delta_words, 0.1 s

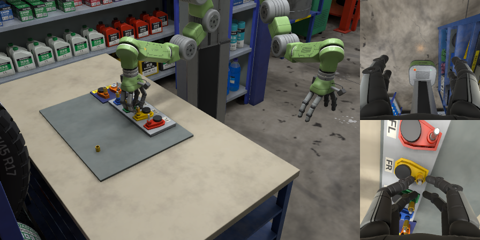R -197 752 1227, 1 100 0, -56 0 -83, 22, tips 18 -18 146, 18 20 147, -18 13 144, -18 -13 145. L 533 749 1176, 0 100 0, -86 0 -51, 126, tips 18 74 147, 18 -74 147, -18 -74 147, -18 74 147. Base. Camera 826, -1 55 83, 100 1 0

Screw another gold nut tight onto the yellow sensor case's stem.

R left 2 up 1 near 9 ccw 31 open 3t500498500i500501500m500507502r500494502 L right 0 tipaway 0 B500500500
